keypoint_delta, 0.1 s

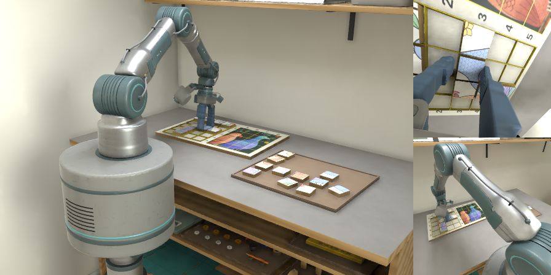R -25 616 1920, -12 98 -16, -60 -20 -77, 55. Base. Camera 652, 0 33 94, 100 0 0

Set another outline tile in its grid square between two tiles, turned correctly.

R501502501502500502496497495 B500500500
